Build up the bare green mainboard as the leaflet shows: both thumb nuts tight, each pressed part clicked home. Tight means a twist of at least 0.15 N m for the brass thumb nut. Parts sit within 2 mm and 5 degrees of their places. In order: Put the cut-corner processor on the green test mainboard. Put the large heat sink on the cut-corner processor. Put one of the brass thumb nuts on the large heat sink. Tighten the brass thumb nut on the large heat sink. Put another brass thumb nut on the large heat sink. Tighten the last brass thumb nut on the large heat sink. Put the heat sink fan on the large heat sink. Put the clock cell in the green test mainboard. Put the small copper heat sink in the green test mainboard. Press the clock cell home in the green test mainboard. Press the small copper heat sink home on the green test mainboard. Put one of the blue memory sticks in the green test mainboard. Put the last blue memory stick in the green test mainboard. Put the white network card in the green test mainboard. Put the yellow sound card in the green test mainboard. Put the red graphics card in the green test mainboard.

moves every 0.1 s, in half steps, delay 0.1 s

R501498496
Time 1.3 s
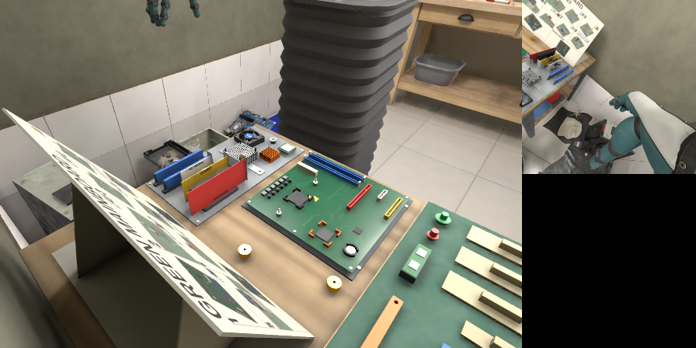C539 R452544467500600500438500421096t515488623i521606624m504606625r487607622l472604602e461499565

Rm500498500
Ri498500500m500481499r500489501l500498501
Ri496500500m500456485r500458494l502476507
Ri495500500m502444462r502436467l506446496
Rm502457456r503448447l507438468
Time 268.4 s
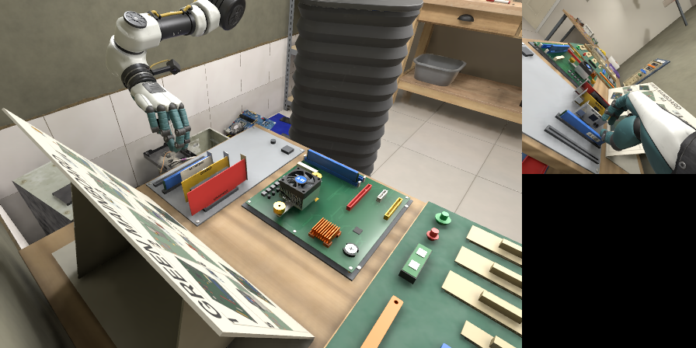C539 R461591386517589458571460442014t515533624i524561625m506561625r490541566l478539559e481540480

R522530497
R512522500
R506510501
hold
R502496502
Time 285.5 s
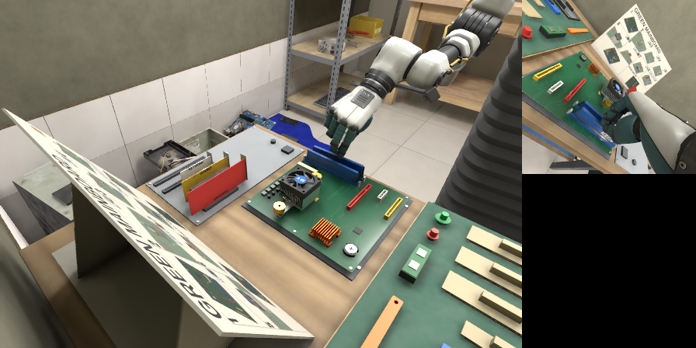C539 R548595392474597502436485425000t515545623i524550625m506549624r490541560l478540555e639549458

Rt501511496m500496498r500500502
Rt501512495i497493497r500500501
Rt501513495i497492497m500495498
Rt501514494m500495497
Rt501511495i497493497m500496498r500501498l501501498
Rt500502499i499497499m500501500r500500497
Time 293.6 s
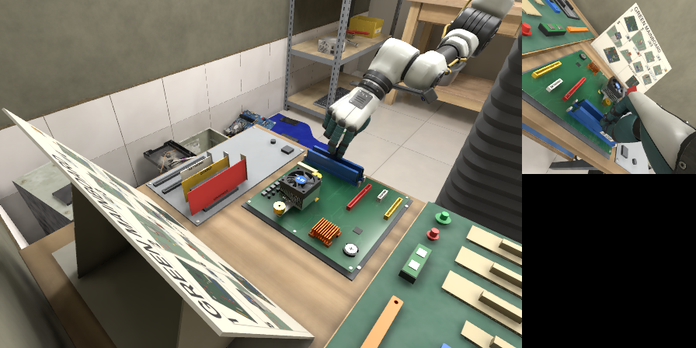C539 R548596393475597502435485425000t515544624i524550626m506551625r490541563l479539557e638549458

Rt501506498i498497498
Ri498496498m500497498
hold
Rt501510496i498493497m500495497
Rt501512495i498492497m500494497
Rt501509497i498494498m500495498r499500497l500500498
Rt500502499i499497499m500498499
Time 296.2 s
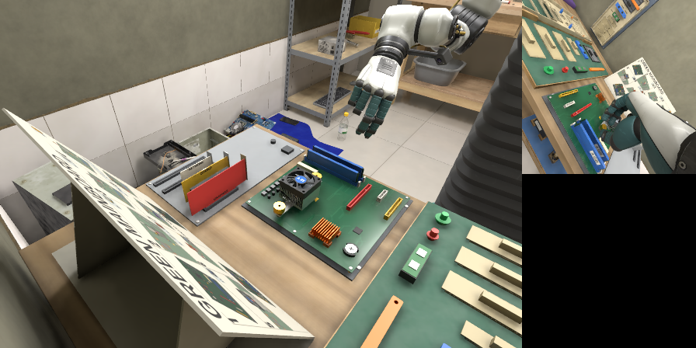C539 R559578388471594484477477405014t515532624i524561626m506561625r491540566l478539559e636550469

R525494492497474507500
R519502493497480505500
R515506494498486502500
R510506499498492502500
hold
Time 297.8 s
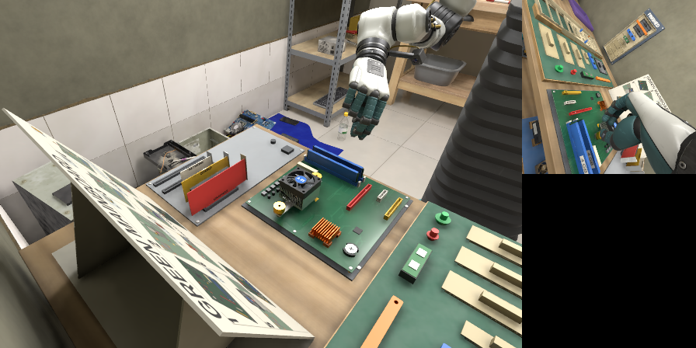C539 R549579388471593476497475403013t515533624i523561626m507561625r491540566l479539559e620550477

B509454515
B510450517
B511447518
B511444519
B511441520
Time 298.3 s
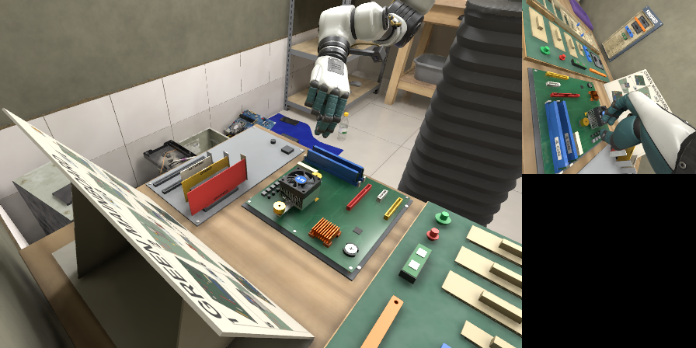C539 R529579389473593475504475403013t515533624i523561626m507561625r491540566l479539559e595550482

B512439521
B513438522
B513437522
B512437522
B512436522
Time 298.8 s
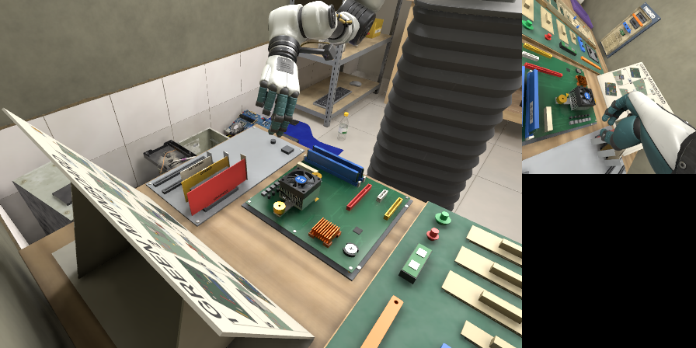C539 R504579389475593473511475404013t515533624i523561626m507561625r491540566l479539559e563550487

B513437521
B513438521
B512439521
B511442520
B511444519
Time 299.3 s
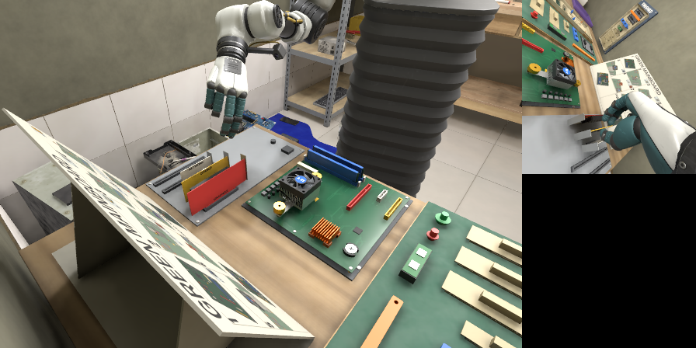C539 R480579387477593471518475405013t515533624i523561626m507561625r491540566l479539559e532550489

B510447518
B510451517
B509455515
B508459514
B507463513
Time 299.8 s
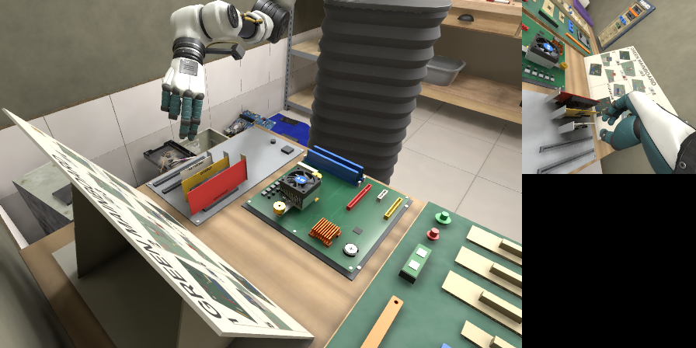C539 R463579384479593470524475406013t515533624i523561626m507561625r491540566l479539559e507550489

B506468511
B505473509
B504479507
B503485505
B502490504
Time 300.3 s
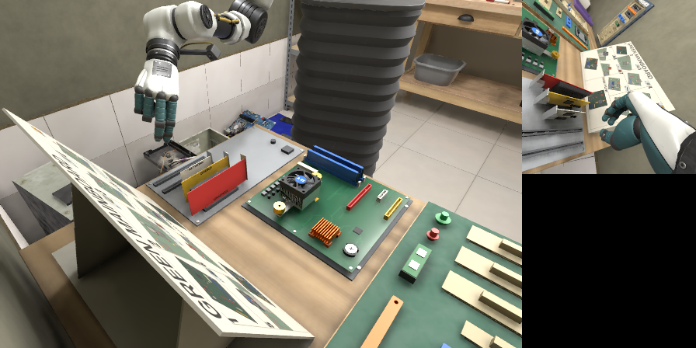C539 R454579383480593469526475407013t515533624i523561626m507561625r491540566l479539559e494550488

hold
hold
hold
R508490501498494502500
R510484502498488502500
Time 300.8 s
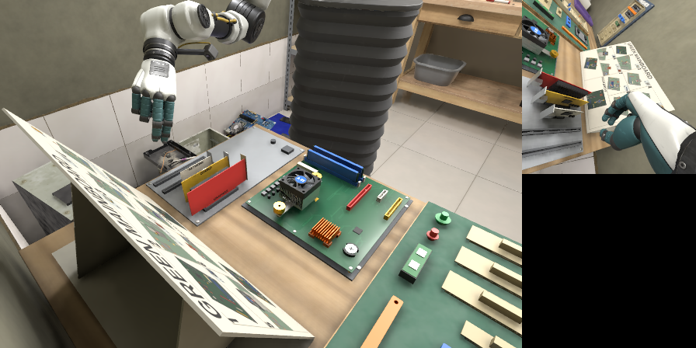C539 R454579382480593469527475407013t515533624i523561626m507561625r491540566l479539559e493550488

R520484501495478505500
R528492500493472507500
R538502498492466511500
R540506500492462513500
R542512500492460513500
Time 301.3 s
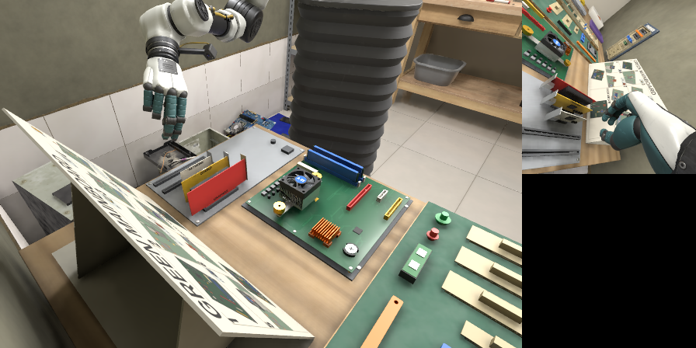C539 R462578382482589458553473419013t515533624i523561626m507561625r491540566l479539559e492550490

R540518500492460513500
R538524498492464513500
R534526499492468513500
R530530500492474513500
R524532500494478511500
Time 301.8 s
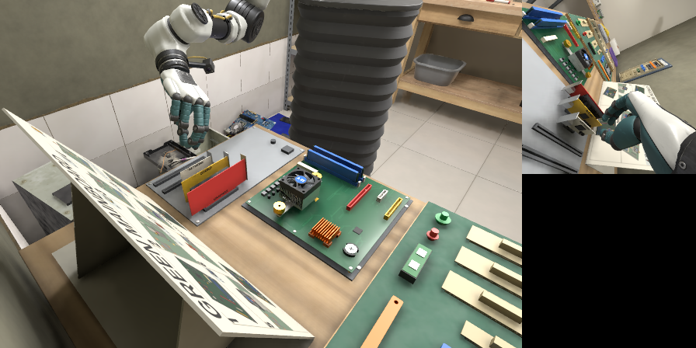C539 R469584381485585449573475437013t515533624i523561626m507561625r491540566l479539559e493550490

R516532502497486507500
R508526501498492502500
R504514499
R504504499
hold
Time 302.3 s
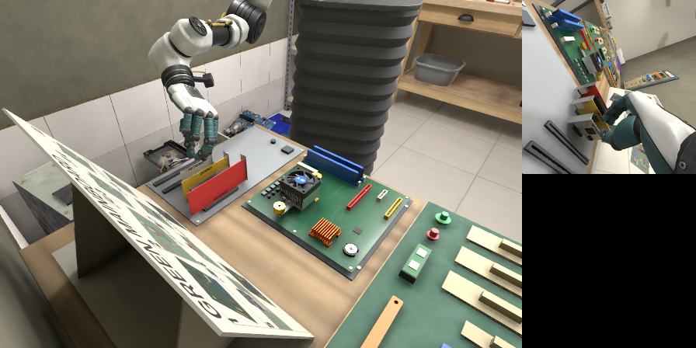C539 R471590381486583446578476442013t515533624i523561626m507561625r491540566l479539559e494551488

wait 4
R500498500
hold
hold
hold
R500502502
R498510502
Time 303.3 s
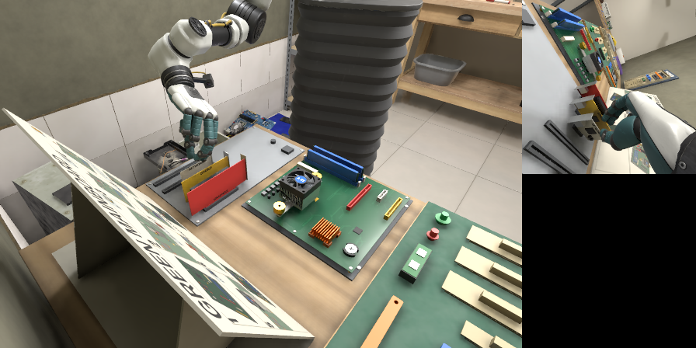C539 R471590381486583446578476442013t515533624i523561626m507561625r491540566l479539559e494551488

R498520502
R498524502
R500522502
R502518502
R502514500
